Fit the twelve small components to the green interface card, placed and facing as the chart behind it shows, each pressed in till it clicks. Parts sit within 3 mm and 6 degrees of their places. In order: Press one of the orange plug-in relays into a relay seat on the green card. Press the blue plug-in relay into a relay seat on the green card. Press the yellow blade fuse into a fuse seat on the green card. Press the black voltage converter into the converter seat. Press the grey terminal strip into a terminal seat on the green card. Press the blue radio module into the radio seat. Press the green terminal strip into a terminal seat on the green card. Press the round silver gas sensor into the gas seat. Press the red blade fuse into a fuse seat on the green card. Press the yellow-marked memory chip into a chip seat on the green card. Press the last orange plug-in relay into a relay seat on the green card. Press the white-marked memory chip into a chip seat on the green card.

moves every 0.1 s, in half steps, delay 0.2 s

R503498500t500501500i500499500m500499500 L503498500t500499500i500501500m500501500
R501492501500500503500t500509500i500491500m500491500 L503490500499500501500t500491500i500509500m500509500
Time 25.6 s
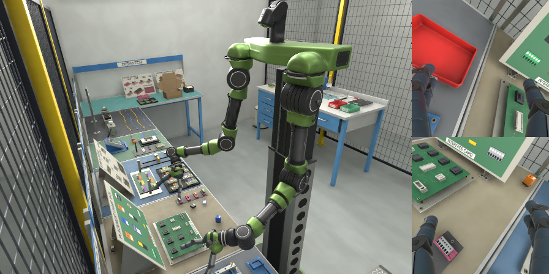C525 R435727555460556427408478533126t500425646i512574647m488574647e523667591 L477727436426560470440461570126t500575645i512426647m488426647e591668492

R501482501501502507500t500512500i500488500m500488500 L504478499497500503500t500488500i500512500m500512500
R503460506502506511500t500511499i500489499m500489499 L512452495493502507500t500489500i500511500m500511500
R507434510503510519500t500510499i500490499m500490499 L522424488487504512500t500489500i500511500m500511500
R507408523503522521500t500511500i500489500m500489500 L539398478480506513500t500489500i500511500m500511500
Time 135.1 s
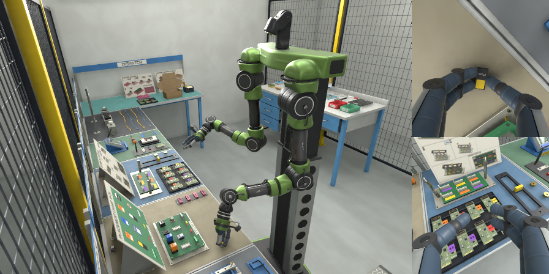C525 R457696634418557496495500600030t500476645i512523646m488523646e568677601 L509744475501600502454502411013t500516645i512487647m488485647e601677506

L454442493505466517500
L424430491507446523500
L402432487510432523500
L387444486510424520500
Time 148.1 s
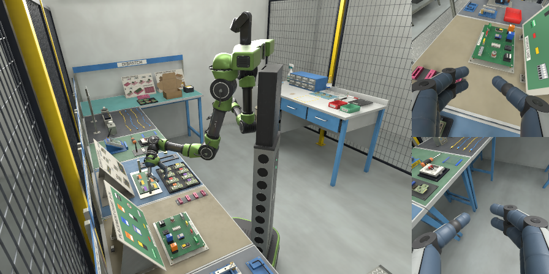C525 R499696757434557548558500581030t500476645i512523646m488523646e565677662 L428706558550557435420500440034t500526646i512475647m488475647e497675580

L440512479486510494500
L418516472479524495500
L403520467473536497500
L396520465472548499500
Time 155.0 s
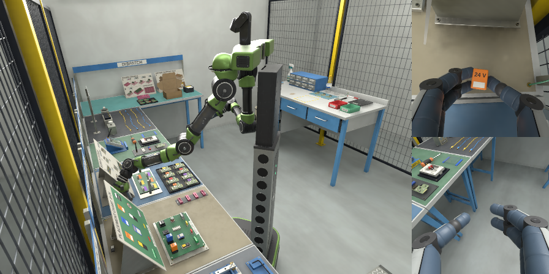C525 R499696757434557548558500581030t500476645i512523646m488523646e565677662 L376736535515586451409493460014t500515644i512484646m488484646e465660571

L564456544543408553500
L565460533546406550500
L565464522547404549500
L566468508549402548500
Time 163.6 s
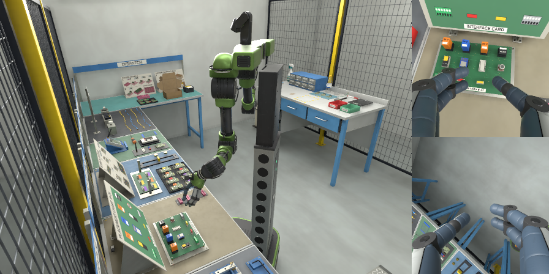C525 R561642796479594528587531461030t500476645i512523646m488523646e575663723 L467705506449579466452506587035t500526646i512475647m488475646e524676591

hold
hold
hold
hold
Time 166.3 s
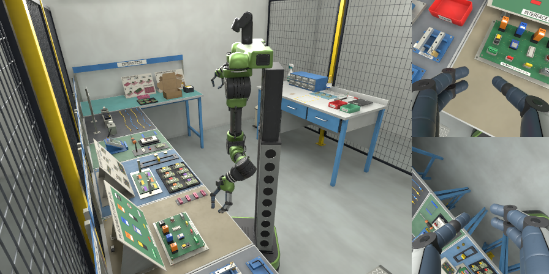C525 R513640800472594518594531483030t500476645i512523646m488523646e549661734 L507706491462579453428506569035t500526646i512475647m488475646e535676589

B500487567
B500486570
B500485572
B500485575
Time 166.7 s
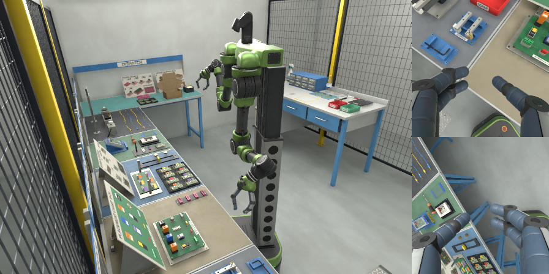C525 R480640793469594512595531502030t500476645i512523646m488523646e529661735 L535706488472579446416506553035t500526646i512475647m488475646e543676590

B499485577
B499484579
B500483581
B500483583
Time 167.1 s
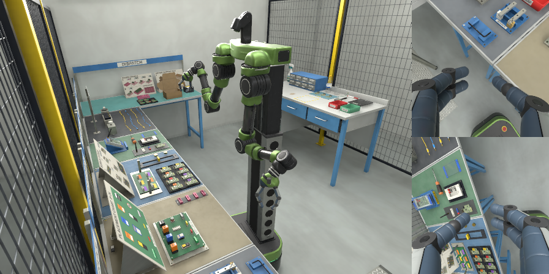C525 R445640777467594505592531523030t500476645i512523646m488523646e505661731 L567706493485579441406506533035t500526646i512475647m488475646e551676593

B500483584
B500483585
B500483586
B499483587
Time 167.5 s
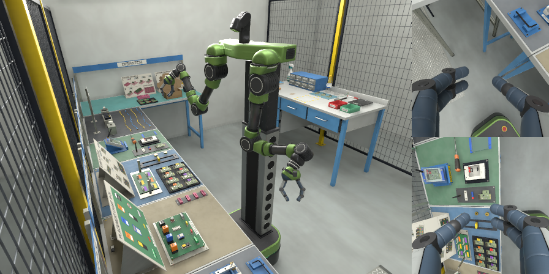C525 R411640750467594496583531546030t500476645i512523646m488523646e481661721 L600706505500579439401506508035t500526646i512475647m488475646e560676599

B499482588
B500482587
B500482587
B500483586
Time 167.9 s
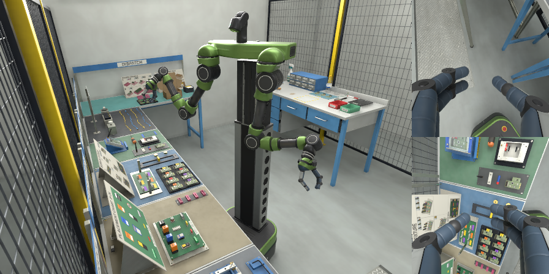C525 R384640713469594488568531566030t500476645i512523646m488523646e459661704 L631706527516580441402506482035t500526646i512475647m488475646e567676607

B500483586
B500483585
B499483583
B500483582
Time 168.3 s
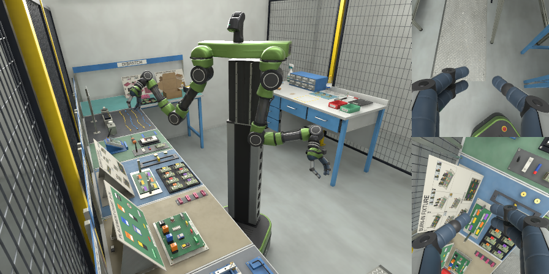C525 R367640672473594480549531581030t500476645i512523646m488523646e442661682 L654706556531579448410506457035t500526646i512475647m488475646e572676616

B500484580
B500484578
B499485576
B499485574
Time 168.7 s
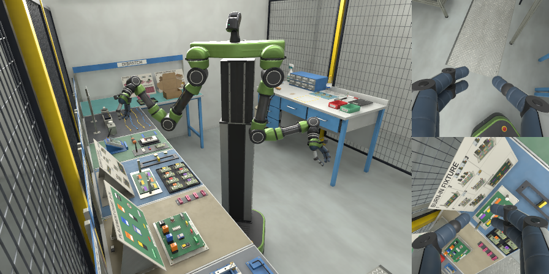C525 R362640630479594474528531591030t500476645i512523646m488523646e432661658 L668706588542579457423506436035t500526646i512475647m488475646e574676626

B500486571
B500486568
B500487565
B499488561
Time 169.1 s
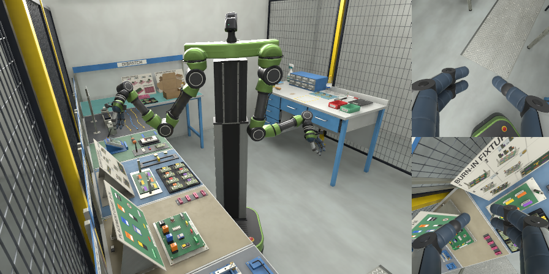C525 R366640592485594470507531595030t500476645i512523646m488523646e428661634 L674706618551579467439506421035t500526646i512475647m488475646e574676635

B499488558
B499489555
B500490551
B500491546
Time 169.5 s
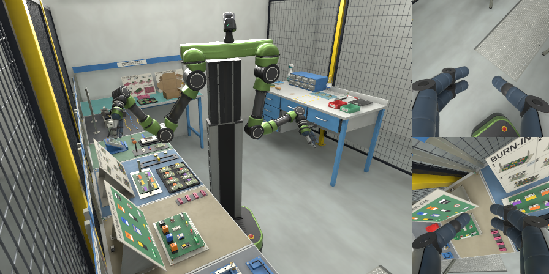C525 R376640562491594468490531595030t500476645i512523646m488523646e430661615 L674706644556579477455506411035t500526646i512475647m488475646e572676643

B500491542
B499492539
B499493534
B500494529
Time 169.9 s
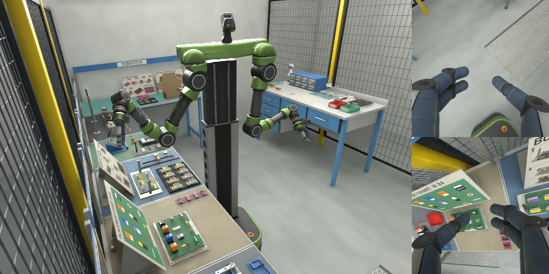C525 R387640541495594467477531592030t500476645i512523646m488523646e433661600 L671706663559579485467506406035t500526646i512475647m488475646e570676648

B500495525
B500496521
B500497516
B500498511
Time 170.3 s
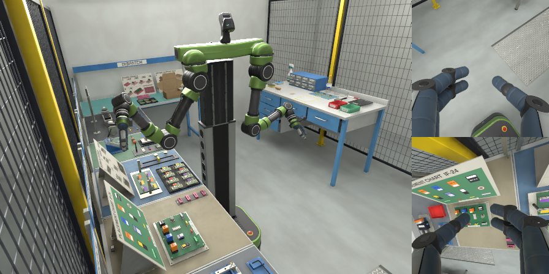C525 R395640529498594467469531590030t500476645i512523646m488523646e436661591 L667706675560579490476506403035t500526646i512475647m488475646e568676651

B499499506
hold
hold
hold
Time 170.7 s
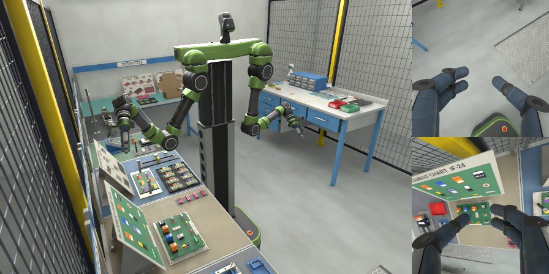C525 R398640525499594467466531589030t500476645i512523646m488523646e438661587 L666706679560579492478506403035t500526646i512475647m488475646e567676653

hold
hold
R501500501 L501502501
R501506501e500508500 L501508501e500508500
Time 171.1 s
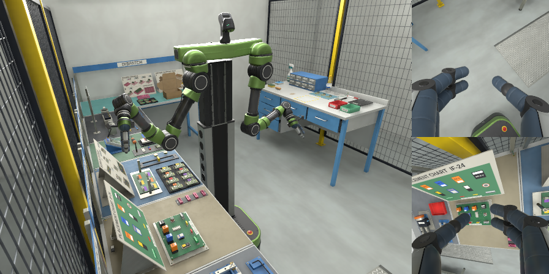C525 R398640525499594467466531589030t500476645i512523646m488523646e438661587 L666706679560579492478506403035t500526646i512475647m488475646e567676653

R501516504e500518500 L501518501e500518500
R503528503e500532500 L501532501e500532500
R503540503e500544500 L501544501e500544500
R501554501e501554501 L501556501e500552500
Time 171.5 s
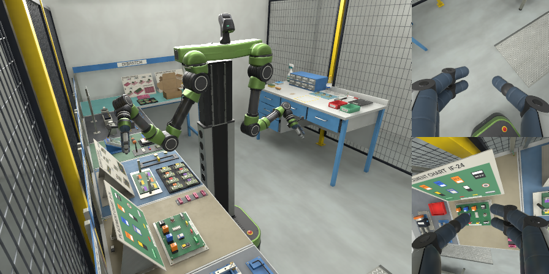C525 R398642525499594467466531589030t500476645i512523646m488523646e438662587 L666707679560579492478506403035t500526646i512475647m488475646e567677653

R501564501e506560503 L501566501e499556499
R501566501e506562503 L501568501e499556499
R501562501e504560502 L500564503e500556500
R503556503e501558501 L500560503e500556500
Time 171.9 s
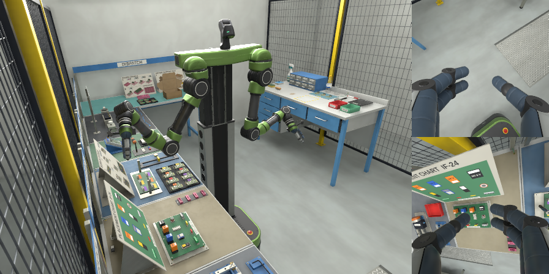C525 R398651525499594467466531589030t500476645i512523646m488523646e438670588 L666716679560579492478506403035t500526646i512475647m488475646e567684653

R501556504e500556500 L500558503e500556500
R501556504e501556501 L501558501e500556500
R500554503e500556500 L501556501e500556500
R501554501e500556500 L501556501e500556500
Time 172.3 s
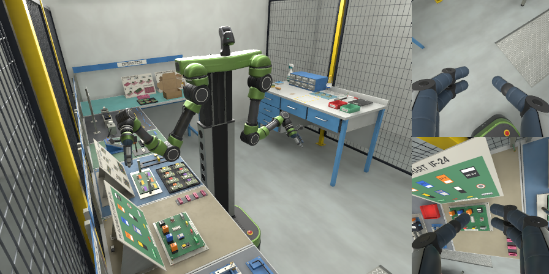C525 R398661525499594467466531589030t500476645i512523646m488523646e439680588 L666726679560579492478506403035t500526646i512475647m488475646e567693653

R501552501e499556499 L501554501e501556501
R501554501e500556500 L501556501e500556500
R503552503e499554499 L501554501e501556501
R503552503e500556500 L501556501e500556500
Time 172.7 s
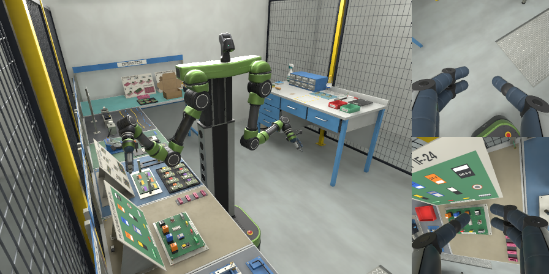C525 R398670525499594467466531589030t500476645i512523646m488523646e439689588 L666735679560579492478506403035t500526646i512475647m488475646e567702653

R503554503e500556500 L501556501e500556500
R501554501e500556500 L503556503e500556500
R501554501e500556500 L501558501e500556500
R501554501e500556500 L501558501e500556500
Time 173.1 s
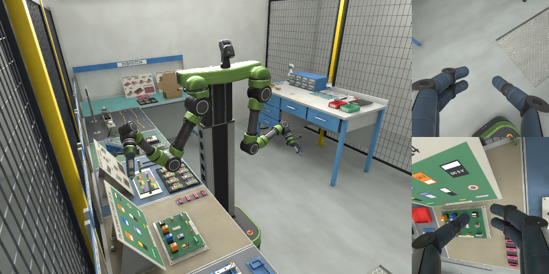C525 R398679525499594467466531589030t500476645i512523646m488523646e439697588 L666744679560579492478506403035t500526646i512475647m488475646e567711653

R501552501e499556499 L501556501e500556500
R500554503e499556499 L500556503e500556500
R500552503e499556499 L500554503e500556500
R500548503e496554498 L501550501e501556501
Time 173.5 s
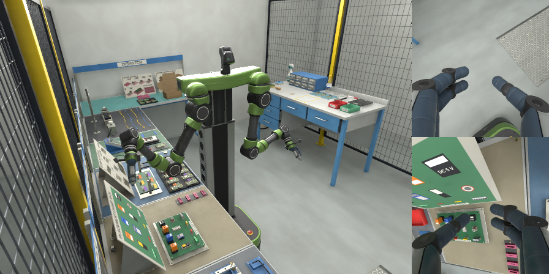C525 R398688525499594467466531589030t500476645i512523646m488523646e439706588 L666753679560579492478506403035t500526646i512475647m488475646e567720653

R501538501e493548495 L501540501e501554501
R501526501e493534495 L501528501e501540501
hold
hold
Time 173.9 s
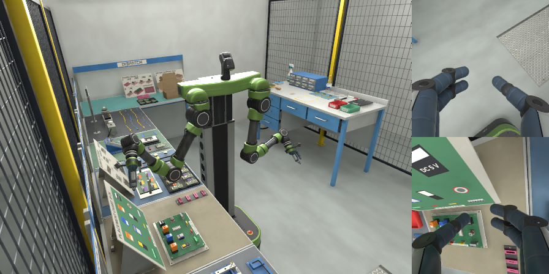C525 R398695525499594467466531589030t500476645i512523646m488523646e438715588 L666761679560580492478506403035t500526646i512475647m488475646e567729653

hold
hold
R494502511501502504500
R483504520502504511500
R470508535506508519500
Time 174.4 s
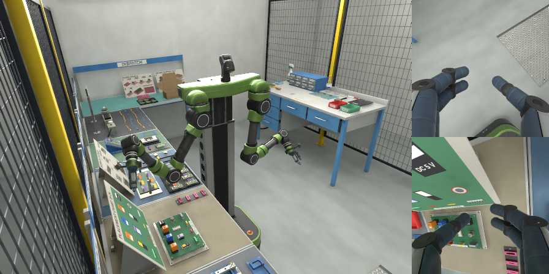C525 R398696525499594467466531589030t500476645i512523646m488523646e437717587 L666762679560579492478506403035t500526646i512475647m488475646e567732653

R458512546507512526500
R448516550510512529500
R444522548513512529500
R441526542517510528500
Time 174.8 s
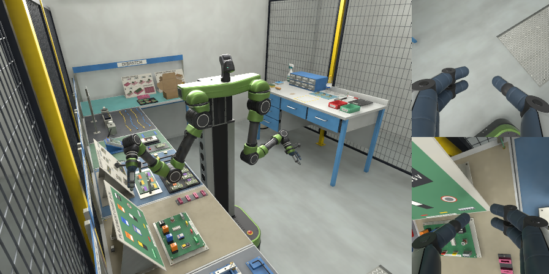C525 R392698530488594470468525591030t500476645i512523646m488523646e438718589 L666762679560579492478506403035t500526646i512475647m488475646e567732653

R440532538520508528500
R440538530521506527500
R442542525524502527500
R445544520527500524500
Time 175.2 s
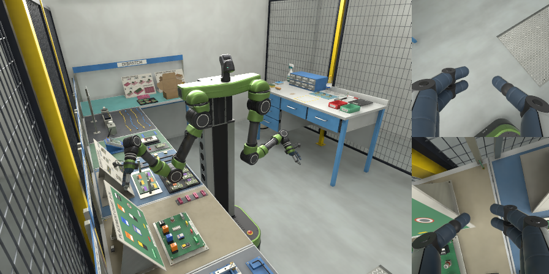C525 R382702537472594479470512595030t500476645i512523646m488523646e439720591 L666762679560579492478506403035t500526646i512475647m488475646e567732653

R447546516529496523500
R450548513530494521500
R451548512530492519500
R454548509530490519500
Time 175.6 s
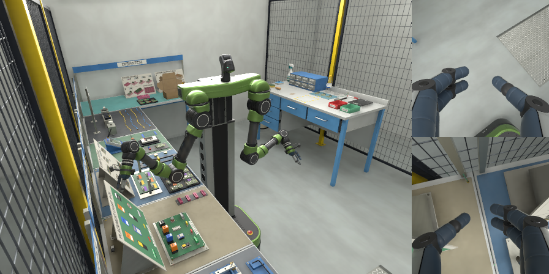C525 R373710540460591492469494595030t500476645i512523646m488523646e441720591 L666762679560579492478506403035t500526646i512475647m488475646e567732653

R456548505532488517500
R459548502530486516500
R462548499532486514500
R463546498531484513500
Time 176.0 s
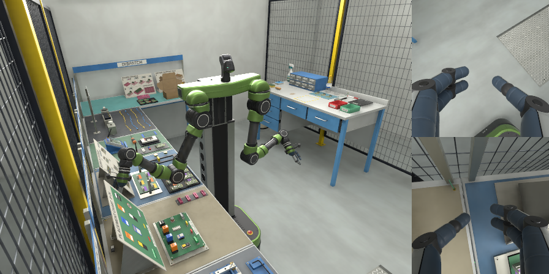C525 R365718541451587505465475590030t500476645i512523646m488523646e442720590 L666762679560579492478506403035t500526646i512475647m488475646e567732653

R466546495531482510500
R469544493531480507500
R472544487528478504500
R477542480525478501500
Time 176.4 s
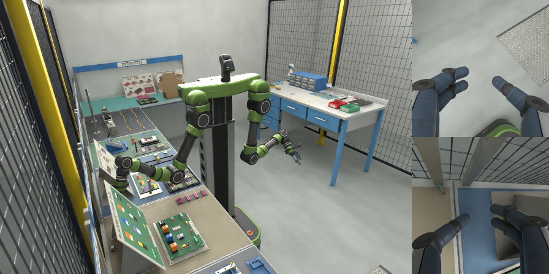C525 R359725541444582515459458581030t500476645i512523646m488523646e442720588 L666762679560579492478506403035t500526646i512475647m488475646e567732653

R481540476521478497500
R486534470516478491500
R493526466508480485500
R496516466502486482500
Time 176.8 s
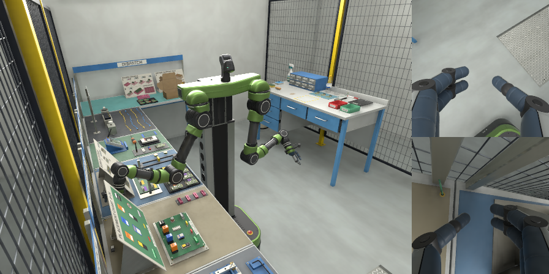C525 R355733538442579520450447569030t500476645i512523646m488523646e441718585 L666762679560579492478506403035t500526646i512475647m488475646e567732653

R500508470498492483500
R500502479496496487500
R502498487496498490500
hold
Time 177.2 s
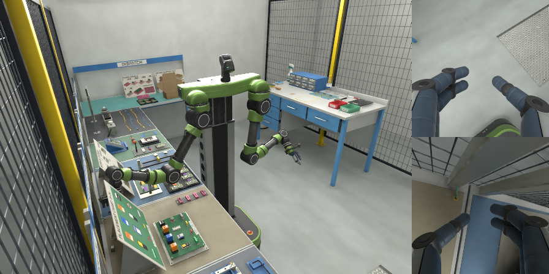C525 R354736532448584517441450563030t500476645i512523646m488523646e437714581 L666762679560579492478506403035t500526646i512475647m488475646e567732653

R501498499497500497500
hold
hold
hold
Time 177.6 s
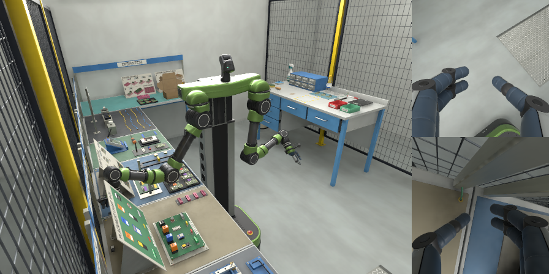C525 R354736531451586516439453564030t500476645i512523646m488523646e435713580 L666762679560579492478506403035t500526646i512475647m488475646e567732653

R501498499499500499500
R503496494499502496500
R503494492496502493500
R502492490496504493500
R501490489495506491500
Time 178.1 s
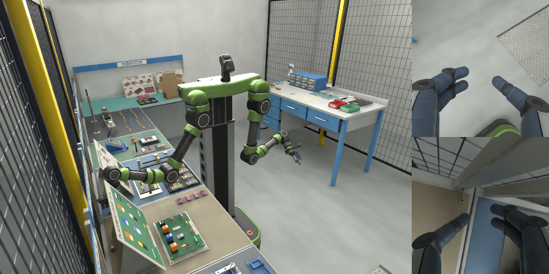C525 R354736530452586515439455565030t500476645i512523646m488523646e435713580 L666762679560579492478506403035t500526646i512475647m488475646e567732653

R501490489495508491500
R501488489495508491500
R502488490495508491500
R502488490495508491500
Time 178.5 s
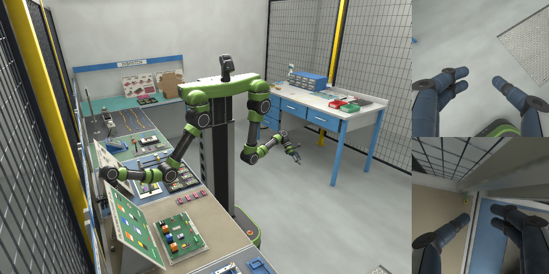C525 R354735528457589515439459568030t500476645i512523646m488523646e432710579 L666762679560579492478506403035t500526646i512475647m488475646e567732653

R503490492495510488500
R503490489495510488500
R505490490495510488500
R506492489493510490500
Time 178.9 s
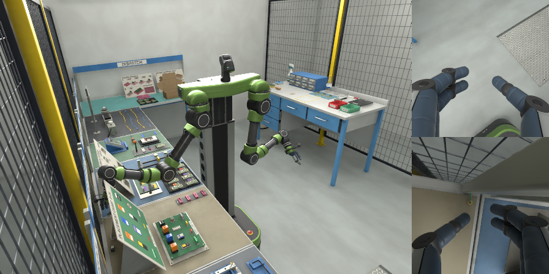C525 R355733526463592514440464572030t500476645i512523646m488523646e430708578 L666762679560579492478506403035t500526646i512475647m488475646e567732653

R508492490493508490500
R508494490493508490500
R508496490493508490500
R508498490492508491500
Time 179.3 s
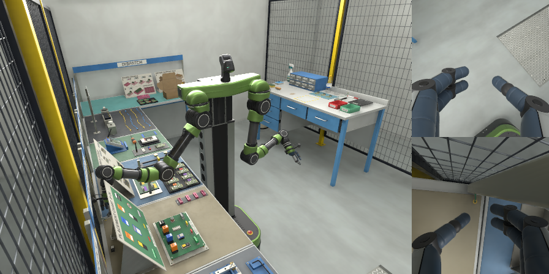C525 R356732524469594513442470576030t500476645i512523646m488523646e428706577 L666762679560579492478506403035t500526646i512475647m488475646e567732653

R509498489492506491500
R508498488492506491500
R508498488492504494500
R506498489492504494500
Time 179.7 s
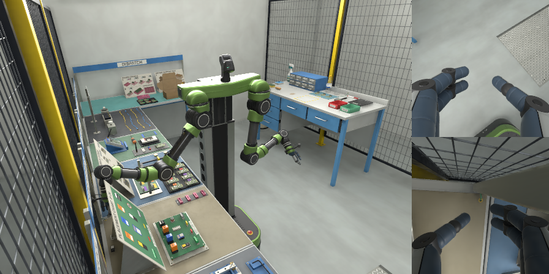C525 R357732522474596511443476579030t500476645i512523646m488523646e427705577 L666762679560579492478506403035t500526646i512475647m488475646e567732653

R506498489492504494500
R506500489492504494500
R508500488493504495500
R508500488493504495500
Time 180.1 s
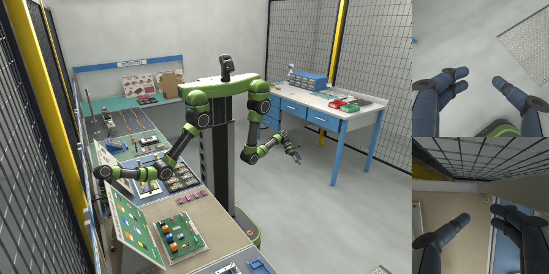C525 R358732520478597507445482581030t500476645i512523646m488523646e427705576 L666762679560579492478506403035t500526646i512475647m488475646e567732653

R508500488493504495500
R506498489493504495500
R506498489493504495500
R505498488492502497500
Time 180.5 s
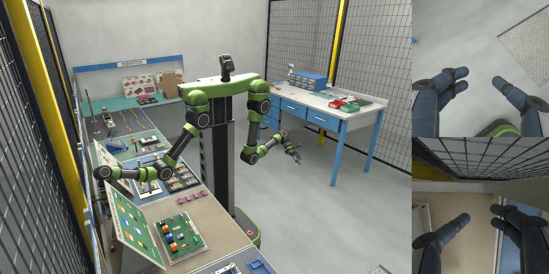C525 R359733517481598504446486583030t500476645i512523646m488523646e427705576 L666762679560579492478506403035t500526646i512475647m488475646e567732653

R505500488492502497500
R505500488492502497500
R506500489492502497500
R506500489492502497500
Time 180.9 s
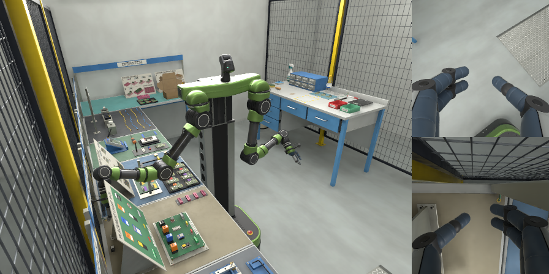C525 R360733515483599500447491584030t500476645i512523646m488523646e427705576 L666762679560579492478506403035t500526646i512475647m488475646e567732653

R505498488492502497500
R505498488493502498500
R505498488493502498500
R505498488493502498500
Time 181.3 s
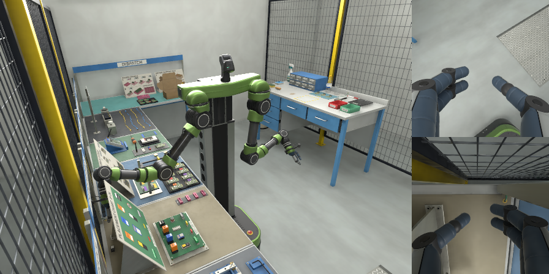C525 R361733513485599496448495585030t500476645i512523646m488523646e427705577 L666762679560579492478506403035t500526646i512475647m488475646e567732653

R505500488492502497500
R505500488492502497500
R505498488
R505498488493502498500
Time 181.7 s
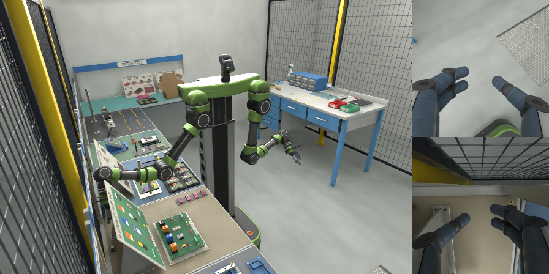C525 R361733510486599493449499586030t500476645i512523646m488523646e427705577 L666762679560579492478506403035t500526646i512475647m488475646e567732653

R505496488493502498500
R505498488493502498500
R505498488492500500500
R505498488490500498500
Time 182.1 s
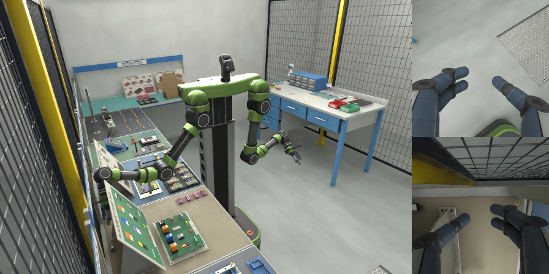C525 R362733508488599489450503586030t500476645i512523646m488523646e427705576 L666762679560579492478506403035t500526646i512475647m488475646e567732653

R502496487
R503496489493502498500
R503496489493502498500
R505496488490500498500
